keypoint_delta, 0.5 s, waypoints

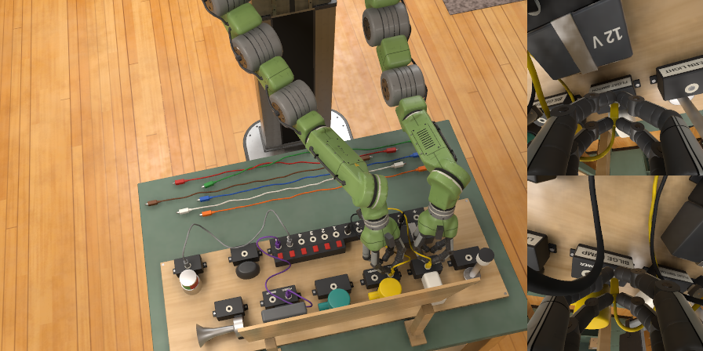R 207 1419 530, 22 91 -36, 86 0 51, 0, tips 18 -8 145, 18 7 145, -18 8 146, -18 -10 146. L 319 1417 551, -5 93 -35, 99 0 -15, 0, tips 18 9 146, 18 -7 145, -18 -9 146, -18 9 145. Base. Camera 1496, -7 87 49, 100 8 0

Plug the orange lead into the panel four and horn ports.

R500499502486500494511500509t500493501i500509502m500508501r500494501 L501499502515500499486500503t500507502i500491502m500493501r500508501 B500500500
